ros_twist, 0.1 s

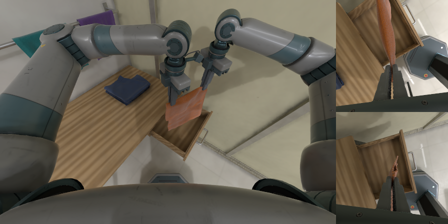R 562 -181 1093, 3 3 -100, -85 -52 -4, 5. L 462 -19 1093, 3 2 -100, -85 -52 -4, 6. Base. Head 0 54. Camera 129 -1 1483, 58 0 -82, 0 -100 0

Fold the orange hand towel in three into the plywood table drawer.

right_twist: {linear: {x: 0.058, y: -0.053, z: -0.020}, angular: {x: -0.01, y: 0.03, z: 0.55}}
right_gripper: {position: 0.000}
left_twist: {linear: {x: -0.029, y: -0.117, z: -0.019}, angular: {x: -0.04, y: 0.11, z: 0.55}}
left_gripper: {position: 0.007}
cmd_vel: {linear: {x: 0.000, y: 0.000}, angular: {z: 0.00}}
head: {pan: 0.00, tilt: 0.00}
